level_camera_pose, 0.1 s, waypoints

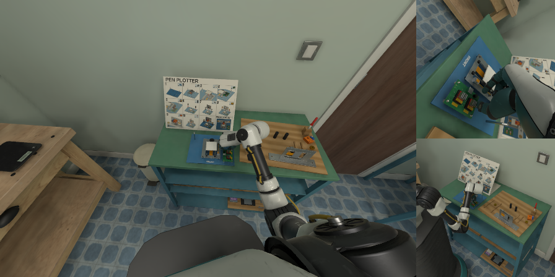R 95 596 439, 3 95 31, -100 0 9, 8, tips 15 31 124, 15 63 126, 7 43 73, -9 40 65, -22 39 59. Base. Head -15 48. Camera 655, 0 76 65, 100 -1 0
R524649360503595531400500509008t500500500i500500500m500500500r500500500l500500500 B500500500 E500500

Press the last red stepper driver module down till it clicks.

R523651360502596529400500509008t500499500i500500499m500500502 E501500
